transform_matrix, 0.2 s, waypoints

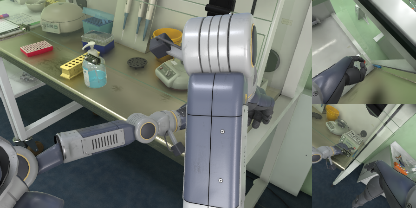R 444 -337 1010, 0 0 -100, 100 0 0, 96, tips 15 -12 123, 21 106 124, 4 106 125, -13 107 122, -28 104 102. L 685 -201 800, 65 -26 -72, -66 27 -70, 0, tips 33 -78 94, 29 -111 121, 5 -40 64, -10 -38 58, -22 -38 55. Camera 68 -479 1348, 63 51 -59, 63 -77 2
right matrix: -0.001 1.000 -0.004 0.444 1.000 0.001 0.003 -0.337 0.003 -0.004 -1.000 1.010; gripper: 0.096; thumb: 0.015 -0.012 0.123; index: 0.021 0.106 0.124; middle: 0.004 0.106 0.125; ring: -0.013 0.107 0.122; little: -0.028 0.104 0.102
left matrix: -0.377 -0.664 0.646 0.685 -0.926 0.274 -0.259 -0.201 -0.005 -0.696 -0.718 0.800; gripper: 0.000; thumb: 0.033 -0.078 0.094; index: 0.029 -0.111 0.121; middle: 0.005 -0.040 0.064; ring: -0.010 -0.038 0.058; little: -0.022 -0.038 0.055

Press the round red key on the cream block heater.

right matrix: -0.001 1.000 -0.001 0.442 1.000 0.001 0.001 -0.337 0.001 -0.001 -1.000 1.011
left matrix: -0.372 -0.667 0.645 0.596 -0.928 0.272 -0.254 -0.160 -0.007 -0.693 -0.720 0.808; index: 0.028 -0.111 0.121; little: -0.022 -0.038 0.054
